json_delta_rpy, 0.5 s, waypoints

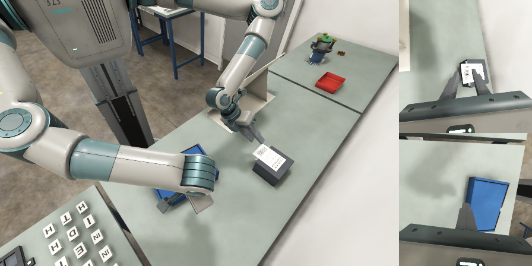R 657 44 137, -24 1 -97, -97 4 24, 0. L 614 394 131, 44 49 -75, 81 14 57, 40. Base. Camera 856 -40 723, -53 34 -78, 55 84 -1

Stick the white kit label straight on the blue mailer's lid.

{"right": {"position": {"x": 0.0, "y": -0.2, "z": -0.2}}, "left": {"position": {"x": 1.9, "y": 2.1, "z": 0.1}, "rotation": {"roll": 0.2, "pitch": -0.3, "yaw": 0.1}, "grip": 0.28}, "base": {"forward": -0.1, "left": 0.0, "turn_left": 0.0}}
